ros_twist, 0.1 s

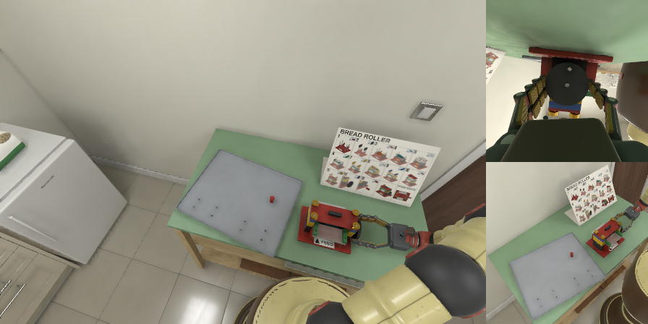R 372 -311 72, 35 92 -21, -94 32 -15, 87. Base. Camera 50 177 975, 62 -3 -79, -6 -100 0

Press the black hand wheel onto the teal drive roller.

twist: {linear: {x: -0.003, y: -0.016, z: -0.010}, angular: {x: 0.00, y: 0.00, z: 0.00}}
gripper: {position: 0.079}
cmd_vel: {linear: {x: 0.000, y: 0.000}, angular: {z: 0.00}}
